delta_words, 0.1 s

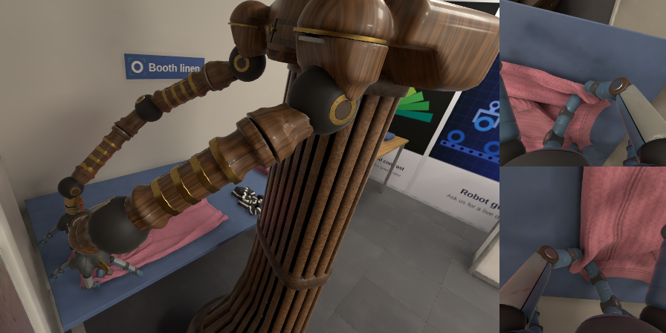R -581 883 777, 1 100 -7, 17 -7 -98, 12, tips 0 -15 179, 146 0 158, 0 16 179, -145 0 158. L -444 883 636, -1 100 7, 17 7 -98, 16, tips 0 17 179, 146 0 157, 0 -18 179, -146 0 157. Base. Camera 1703, 7 47 88, 99 -14 0

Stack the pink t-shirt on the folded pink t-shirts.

R right 1 down 1 near 2 tipaway 0 close 10t500505500i501500499m500494500r499500499 L down 2 away 2 tipaway 0 close 8t500496500i500500500m500504500r500500500 B500500500
